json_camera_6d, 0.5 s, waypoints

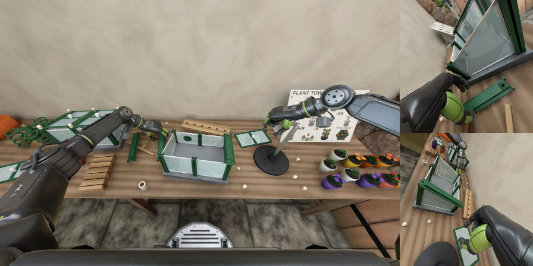R 297 -6 556, -1 66 75, -85 -41 35, 15, tips 15 25 124, 15 67 126, 6 44 74, -10 40 66, -21 39 59. L -227 32 750, 6 59 81, -99 14 -3, 52, tips 15 -13 125, 24 -80 126, 6 -80 125, -10 -40 66, -22 -39 59. Base. Head 0 49. Camera 650, 0 -66 -75
{"right": {"position": [0.297, -0.006, 0.556], "rotation": [-0.534, 0.632, -0.561, -0.845, -0.408, 0.345], "gripper": 0.015, "thumb": [0.015, 0.025, 0.124], "index": [0.015, 0.067, 0.126], "middle": [0.006, 0.044, 0.074], "ring": [-0.010, 0.040, 0.066], "little": [-0.021, 0.039, 0.059]}, "left": {"position": [-0.227, 0.032, 0.750], "rotation": [0.131, 0.798, -0.588, -0.989, 0.142, -0.028], "gripper": 0.052, "thumb": [0.015, -0.013, 0.125], "index": [0.024, -0.080, 0.126], "middle": [0.006, -0.080, 0.125], "ring": [-0.010, -0.040, 0.066], "little": [-0.022, -0.039, 0.059]}, "base": [0.000, 0.000, 0.000], "head": [-0.001, 0.851]}

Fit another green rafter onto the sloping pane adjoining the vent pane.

{"right": {"position": [0.297, -0.006, 0.556], "rotation": [-0.534, 0.632, -0.561, -0.845, -0.408, 0.344], "gripper": 0.015, "thumb": [0.015, 0.026, 0.125], "index": [0.015, 0.068, 0.126], "middle": [0.006, 0.043, 0.074], "ring": [-0.010, 0.040, 0.066], "little": [-0.021, 0.039, 0.060]}, "left": {"position": [-0.227, 0.062, 0.785], "rotation": [0.141, 0.796, -0.589, -0.988, 0.154, -0.028], "gripper": 0.052, "thumb": [0.015, -0.013, 0.125], "index": [0.024, -0.080, 0.125], "middle": [0.006, -0.080, 0.125], "ring": [-0.010, -0.040, 0.066], "little": [-0.021, -0.040, 0.059]}, "base": [0.000, 0.000, 0.000], "head": [0.000, 0.851]}
